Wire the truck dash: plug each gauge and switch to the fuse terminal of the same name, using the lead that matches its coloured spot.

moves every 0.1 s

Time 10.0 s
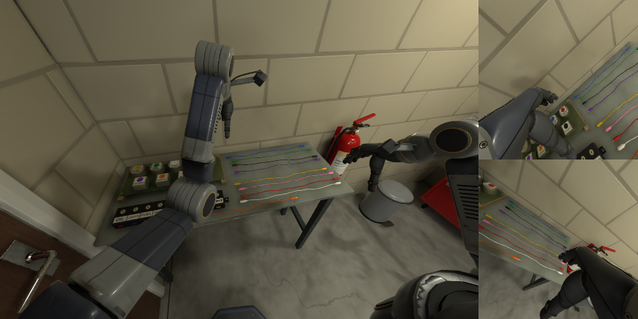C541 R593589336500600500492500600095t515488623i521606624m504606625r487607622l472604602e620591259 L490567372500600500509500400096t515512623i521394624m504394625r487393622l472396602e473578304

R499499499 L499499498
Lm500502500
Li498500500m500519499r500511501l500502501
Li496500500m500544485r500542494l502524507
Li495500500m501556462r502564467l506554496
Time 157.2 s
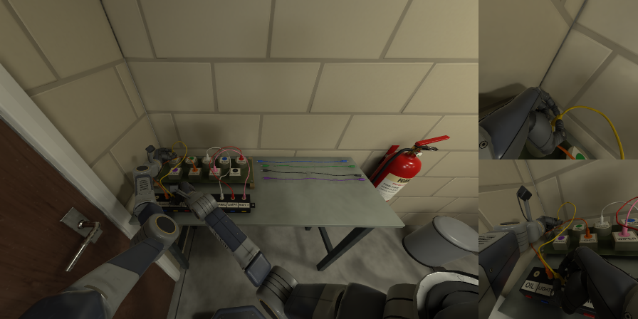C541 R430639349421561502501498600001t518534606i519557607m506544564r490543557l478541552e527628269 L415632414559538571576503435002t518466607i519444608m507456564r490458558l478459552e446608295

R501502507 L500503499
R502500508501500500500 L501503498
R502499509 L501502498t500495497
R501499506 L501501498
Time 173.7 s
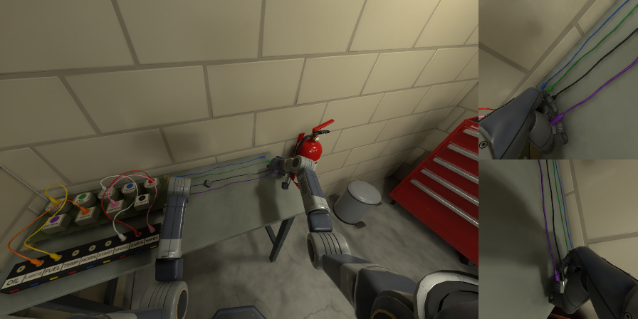C541 R552655401525587543417497556009t517529607i517565608m507544574r490540566l478539559e562620291 L437656362485599499532504405010t518471606i518435608m506457574r490460566l479461559e455631264

R500504499 L499505499
R500502500
hold
Rt500499500
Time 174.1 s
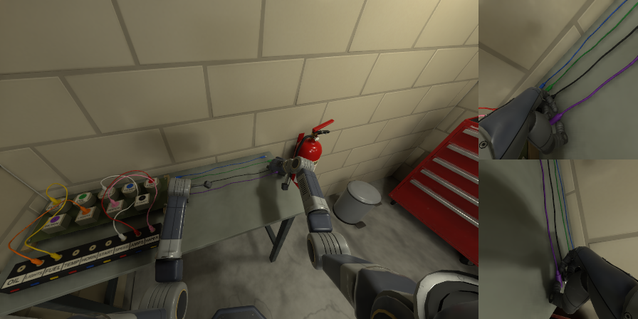C541 R552655402525587543417496556009t517530606i517565608m507544574r490540566l478539559e562620291 L437656362485599499532504405009t518470606i518435607m506457574r490460566l479461559e455631264

Lt500501501
hold
hold
hold
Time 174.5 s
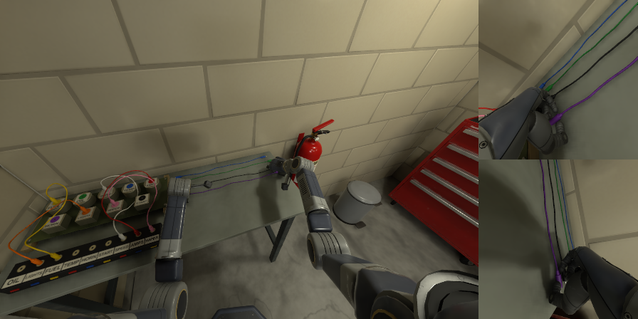C541 R552655402525587543417496556010t517529606i517565608m507544574r490540566l478539559e562620291 L437656362485599499532504405010t518470606i518435607m506457574r490460566l479461559e455631264

R502500497492510508500t501504501i501495500 Lt500496500i500505500
R505501495483519516500
R506501495482520517500i501495500 Lt500496500
R505502495484518515500t500499500i500495500 Li500505500
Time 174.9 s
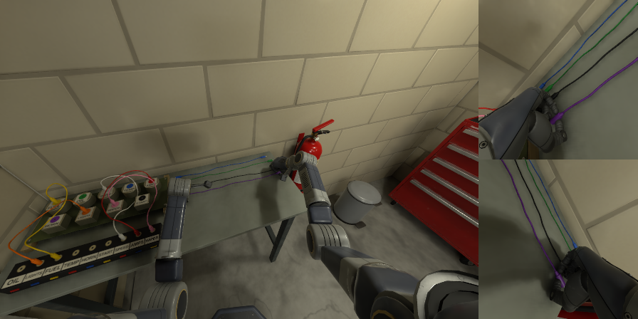C541 R553656399513598518435495576003t517534606i518560608m507544574r490540566l478539559e562616295 L437656362485599499532504405004t517467606i518439607m506457574r490460566l479461559e455631263

R503502496490511509500t500497500i500499500
Rt500500499i500497499m500500499r500500499 Lt500498501i500504501
R500501498t501502499m500500497r500500497l501500497 Lt500502500i500500501
Rt501503499i501497499 Lt500499499i500502499m500500499r500500499l500500499
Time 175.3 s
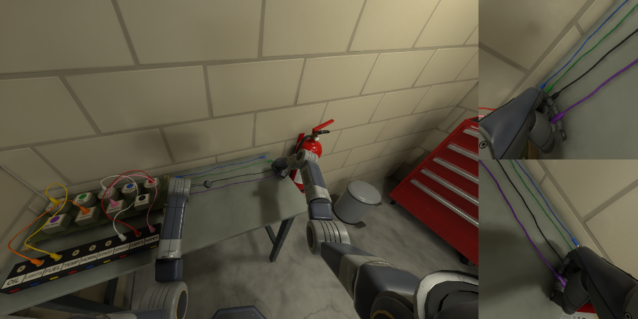C541 R554656398509599511440497580002t518533606i518558607m507544572r490540564l479539558e562614297 L437656362485599500532504405003t517467606i518442608m506457574r490460566l479461559e455631263

Rt501503499i501497499m500500497r500500497 Lt501498498i501503498m500500497r500500497l500500497
Rt500503499i501496499m500500497r500500497l501501498 Li501504498
Rm500500497l500501498 Lt500497499m500500497r500500497
Rm500500497r500500497l500500498 Lm500500497r500500497l501499498
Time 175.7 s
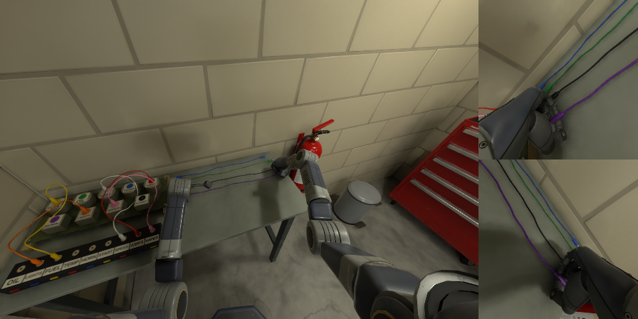C541 R554656398509599511440497580001t518534606i519557607m507544569r490540561l479540555e562614297 L437656362485599499532504405001t518466605i519443607m506457570r490460563l479461557e455631263

R500500498501500499500t500503499m500500497l500500498 L500500499499500501500m500500497l501499498
R500500498506500492500m500500497r500501498l500501498 L500500499496500509500m500500497r500500497l500499498
R499500499512500484500 L501500499494500518500
R499500499514501481500 L501500499493499522500m500500497r500499497l500500498
